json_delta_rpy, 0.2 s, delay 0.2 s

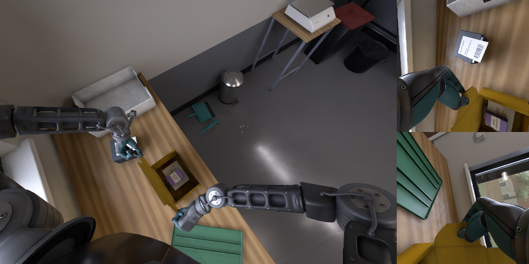R 99 60 184, -16 61 -77, -98 -5 17, 0, tips 15 36 124, 17 50 125, 6 44 71, -10 40 63. L 236 341 187, -16 -67 -73, 47 -70 54, 0, tips 17 -36 124, 17 -54 126, 6 -44 70, -10 -40 63. Base. Head 26 69. Camera 210 24 896, 33 16 -93, 43 -90 0

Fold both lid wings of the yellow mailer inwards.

{"right": {"position": {"x": 4.8, "y": -1.4, "z": 0.1}, "rotation": {"roll": -0.1, "pitch": -2.5, "yaw": 5.8}, "index": {"index_x": 0.5, "index_y": -1.2, "index_z": -0.1}, "middle": {"middle_x": 0.0, "middle_y": 0.1, "middle_z": -2.3}, "ring": {"ring_x": 0.0, "ring_y": 0.5, "ring_z": -1.6}}, "left": {"position": {"x": 4.5, "y": -2.7, "z": -0.4}, "rotation": {"roll": 0.4, "pitch": 0.1, "yaw": -6.0}, "grip": 0.01, "middle": {"middle_x": 0.0, "middle_y": -0.1, "middle_z": -2.3}, "ring": {"ring_x": 0.0, "ring_y": -0.5, "ring_z": -1.6}}}
